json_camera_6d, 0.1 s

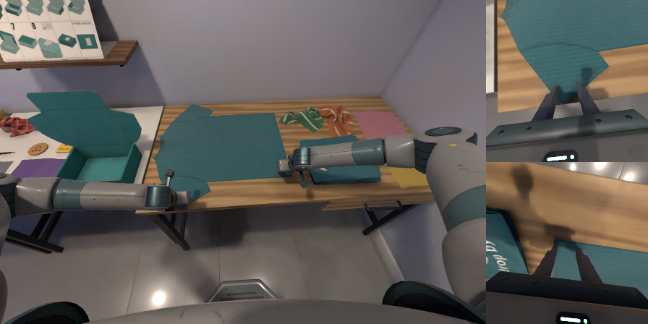R 204 46 921, -4 23 97, -100 7 -5, 47. L -266 165 830, -3 23 97, 100 -6 5, 46. Base. Head -3 52. Camera 1581, 0 -61 -79
{"right": {"position": [0.204, 0.046, 0.921], "rotation": [0.075, 0.972, -0.223, -0.997, 0.066, -0.051], "gripper": 0.047}, "left": {"position": [-0.266, 0.165, 0.830], "rotation": [-0.071, -0.972, 0.223, 0.997, -0.061, 0.047], "gripper": 0.046}, "base": [0.000, 0.000, 0.000], "head": [-0.050, 0.906]}

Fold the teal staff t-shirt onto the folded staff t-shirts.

{"right": {"position": [0.204, 0.049, 0.925], "rotation": [0.075, 0.972, -0.223, -0.997, 0.066, -0.051], "gripper": 0.047}, "left": {"position": [-0.266, 0.168, 0.834], "rotation": [-0.071, -0.972, 0.222, 0.997, -0.062, 0.047], "gripper": 0.046}, "base": [0.000, 0.000, 0.000], "head": [-0.049, 0.905]}
